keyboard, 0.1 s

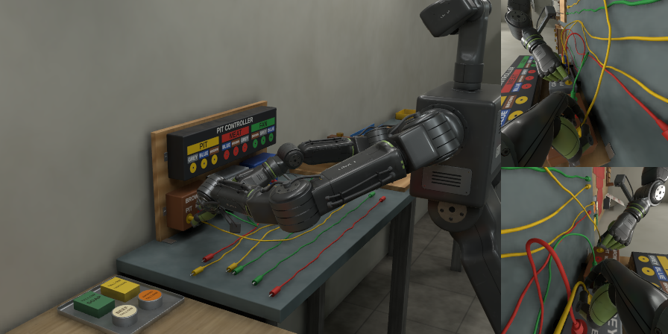R -51 596 1662, -63 67 38, -52 0 -85, 0, tips 19 36 105, 19 53 106, 7 44 65, -9 41 58, -21 39 53. L -147 596 1509, -62 68 39, -53 0 -85, 0, tips 19 -36 105, 19 -53 106, 7 -43 65, -10 -41 58, -21 -40 53. Base. Camera 653, 0 28 96, 100 0 0

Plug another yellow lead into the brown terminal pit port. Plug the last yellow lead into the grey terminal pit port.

R> middle 0 1 -1 ring -1 1 -2 L> middle 0 -1 -1 ring -1 -1 -2 little 0 -1 -2
